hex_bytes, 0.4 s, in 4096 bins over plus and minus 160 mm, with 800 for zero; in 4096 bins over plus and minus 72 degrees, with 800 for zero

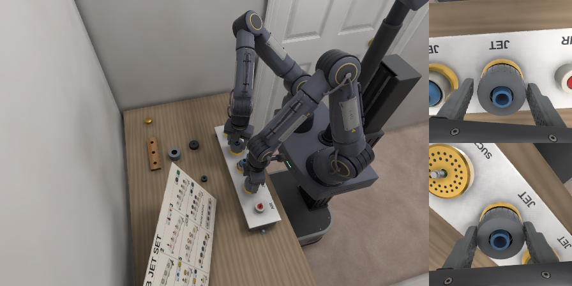R 100 890 676, 0 100 0, 92 0 -39, 56. L 149 891 493, 0 100 0, 11 0 -99, 66. Base. Camera 1812, 0 79 61, 100 0 0

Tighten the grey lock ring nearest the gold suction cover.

8098028038008027FB93C7FC8027F97FE8027ED96A800800800
